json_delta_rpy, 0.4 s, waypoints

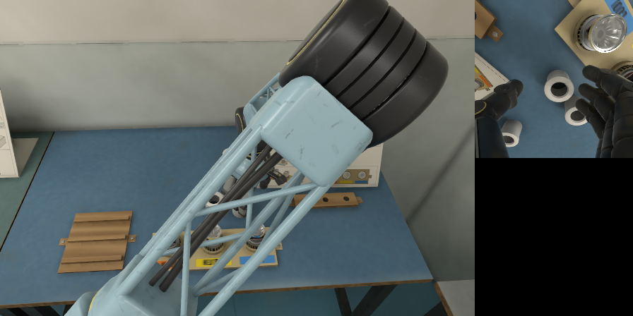R 575 -297 91, 0 0 -100, -68 74 0, 86, tips 0 -60 176, 30 51 178, 0 49 178, -30 49 178. Base. Camera -16 -194 873, 69 -7 -72, -8 -100 2

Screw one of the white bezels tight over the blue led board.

{"arm": {"position": {"x": 11.7, "y": 21.1, "z": -8.0}, "rotation": {"roll": -0.1, "pitch": -0.3, "yaw": 29.8}, "grip": 0.50, "thumb": {"thumb_x": 0.0, "thumb_y": 7.9, "thumb_z": 0.0}, "index": {"index_x": 0.0, "index_y": -6.8, "index_z": 0.0}, "middle": {"middle_x": 0.0, "middle_y": -5.2, "middle_z": 0.0}, "ring": {"ring_x": 0.0, "ring_y": -4.7, "ring_z": 0.0}}, "base": {"forward": 0.3, "left": 0.0, "turn_left": 0.0}}
